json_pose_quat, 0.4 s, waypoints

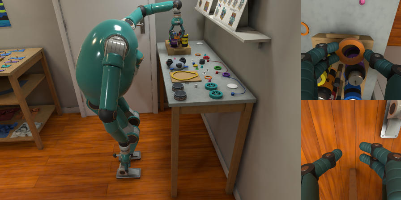R 41 -310 314, -1 -1 -100, -1 100 -1, 30, tips 0 -24 145, 12 23 147, -12 23 147. L 462 418 983, 1 0 -100, -100 1 -1, 40, tips 0 30 145, 12 -28 146, -12 -27 146. Base. Camera 211 -1323 1435, 1 86 -51, 100 -3 -4
{"right": {"position": [0.041, -0.310, 0.314], "rotation": [0.005, 0.003, -1.000, 0.005], "gripper": 0.030, "thumb": [0.000, -0.024, 0.145], "index": [0.012, 0.023, 0.147], "middle": [-0.012, 0.023, 0.147]}, "left": {"position": [0.462, 0.418, 0.983], "rotation": [0.003, -0.705, 0.709, -0.005], "gripper": 0.040, "thumb": [0.000, 0.030, 0.145], "index": [0.012, -0.028, 0.146], "middle": [-0.012, -0.027, 0.146]}, "base": [0.000, 0.000, 0.000]}

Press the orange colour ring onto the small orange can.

{"right": {"gripper": 0.029, "thumb": [0.000, -0.024, 0.146]}, "left": {"position": [0.502, 0.497, 1.023], "rotation": [0.007, -0.705, 0.709, -0.003], "gripper": 0.026, "thumb": [0.000, 0.000, 0.133], "index": [0.012, -0.003, 0.138], "middle": [-0.012, -0.003, 0.138]}}
